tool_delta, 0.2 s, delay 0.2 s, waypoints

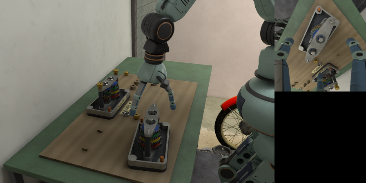R 35 400 705, -9 100 3, -98 -9 16, 142, tips 0 -82 147, 70 41 147, -71 41 147. Base. Camera 1353, 0 45 89, 100 1 0

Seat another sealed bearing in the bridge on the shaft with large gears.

R496502500499500501495t500506500i496498500m504498500 B500500500
